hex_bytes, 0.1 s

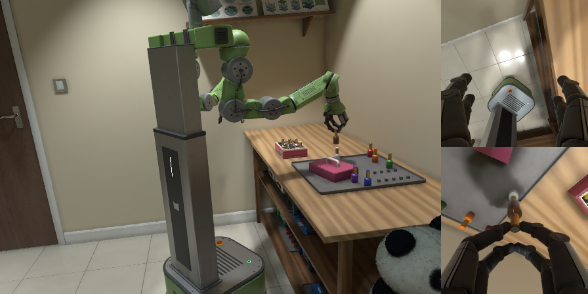R 544 408 1612, 24 94 25, -72 0 70, 10, tips 18 -11 146, 18 14 146, -18 5 144, -18 -6 144. L 34 435 2116, 0 100 0, 97 0 -23, 126, tips 18 74 147, 18 -74 147, -18 -74 147, -18 74 147. Base. Camera 581, -2 27 96, 100 8 0

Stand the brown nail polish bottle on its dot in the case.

7EC92B8097F67F77F5FFF800800800800800800800800800800800800800800800800800800000800800800800800800800800800800800800800800800
